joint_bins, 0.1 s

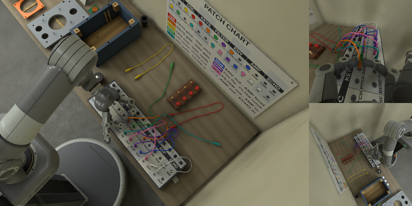R joints 9 59 26 124 127 -105 125, 441 -136 86, 2 -90 -43, -100 -1 -1, 9, tips 0 -17 158, 30 124 157, 0 15 160, -30 124 157. Torso joints 875. Base. Camera 311 -425 1184, 23 22 -95, 66 -75 -2

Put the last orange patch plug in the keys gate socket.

128 128 128 128 128 128 128 1 128 128 128 128 128 128 128 127 128 128 128 128 128 128 128 128
